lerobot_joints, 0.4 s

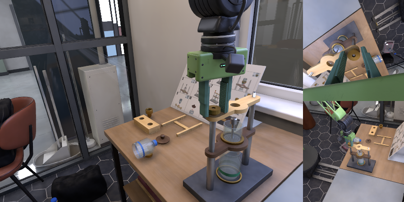R joints 13 48 86 0 46 -87, 944 -202 250, 0 0 -100, -96 28 0, 39. Torso joints 736. Base. Camera 625 -455 445, 49 79 -37, 83 -55 -8
{"j1.pos": 12.9, "j2.pos": 48.3, "j3.pos": 86.1, "j4.pos": 0.2, "j5.pos": 45.7, "j6.pos": -87.0, "grip.pos": 38, "t1.pos": 736.1, "forward.pos": 0.0, "left.pos": 0.0, "turn_left.pos": 0.0}

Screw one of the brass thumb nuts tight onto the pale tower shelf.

{"j1.pos": 12.9, "j2.pos": 48.3, "j3.pos": 86.1, "j4.pos": 0.0, "j5.pos": 45.8, "j6.pos": -124.3, "grip.pos": 38, "t1.pos": 736.1, "forward.pos": 0.0, "left.pos": 0.0, "turn_left.pos": 0.0}
